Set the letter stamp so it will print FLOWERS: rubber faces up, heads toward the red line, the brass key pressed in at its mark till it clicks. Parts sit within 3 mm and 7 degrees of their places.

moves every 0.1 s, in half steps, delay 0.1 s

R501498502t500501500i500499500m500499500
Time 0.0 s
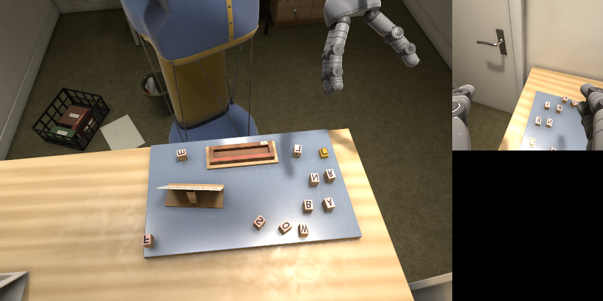C558 R570605359530553421406503466152t500408677i515590678m485590678e480477400

R492502498503502497500t500509500i500491500m500491500
R480508491507504489500t500512500i500488500m500488500
R457518475513508479500t500511499i500489499m500489499
R436526460520512468500t500508499i500490499m500490499e422512413
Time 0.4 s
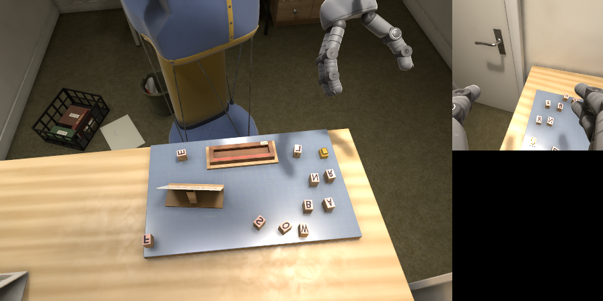C558 R568606358531554422406507468142t500417677i515581679m485581679e478477397

R421532450527516463500t500507500i500489500m500489500e401506417
R417532451529516464500t500506500i500488500m500488500e385512415
R420528454529516466500t500506500i500488500m500488500e373524404
R426526458528516468500t500507500i500488500m500488500e366538400
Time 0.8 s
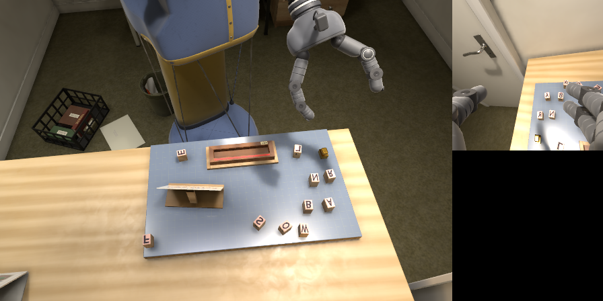C558 R551614347538560429409538483116t500428677i515566678m485566678e459478381

R432524459529516472500t500508500i500488500m500488500e364546406
R433524461529516474500t500509500i500488500m500488500e359554413
R435520464528516476500t500509500i500488500m500488500e354558424
R434520466528516476500t500509500i500488500m500488500e351568433
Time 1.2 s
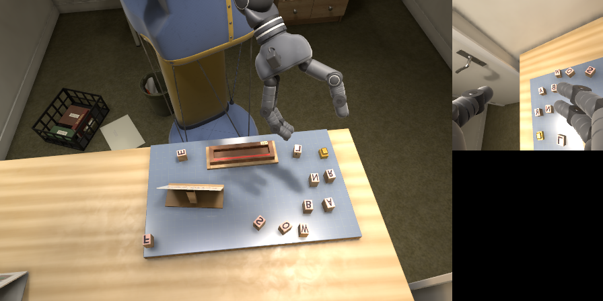C558 R537620338543565438418558504091t500437677i515551678m485551678e431486362

R437518464526516477500t500509500i500488500m500488500e348572441
R435518464528516478500t500509500i500488500m500488500e345580451
R435520464530516478500t500511500i500488500m500488500e343586460
R434518466532518479500t500512500i500495500m500495500
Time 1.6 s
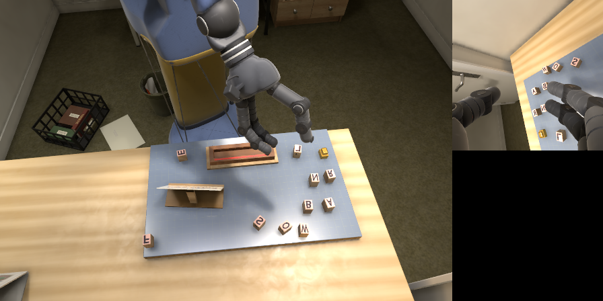C558 R523625330547570446431567527066t500449677i515537678m485537678e401500350

R432520465531518481500t500512500i500495500m500495500
R431518463533518481500t500512500i500496500m500496500e349598497
R429520462535520482500t500512500e356598507
R421522459539522483500t500505499i500495499m500495499e360600518
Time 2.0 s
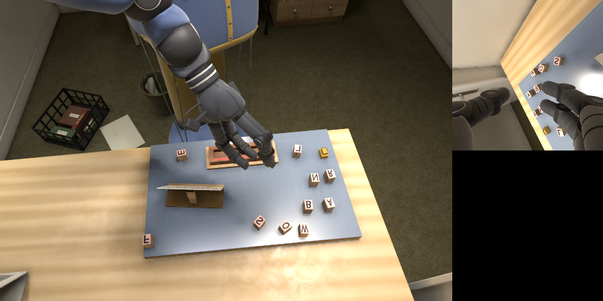C558 R508630322551575457446567552044t500464677i515530678m485530678e370518346

R416524457541524483500t500502500i500499500m500499500e364606525
R408526453545526482500t500505499i500497499m500497499e370606535
R403528452549528483500t500511497i500493498m500493498
R399532451553530486500t500501500i500499500m500499500
